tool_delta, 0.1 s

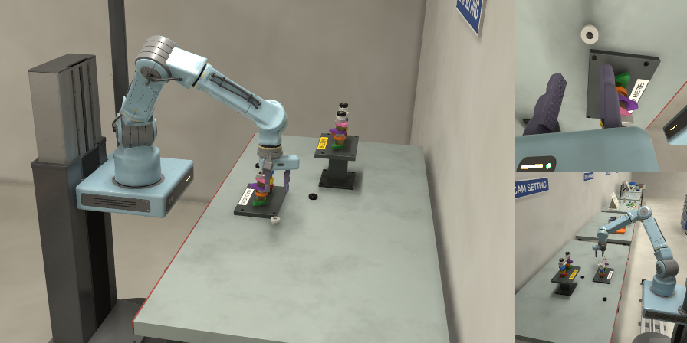R 46 675 1580, 1 100 -9, -99 0 -14, 40. Base. Camera 783, 1 37 93, 100 -2 0

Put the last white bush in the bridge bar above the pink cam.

R507501530499493506500 B500500500
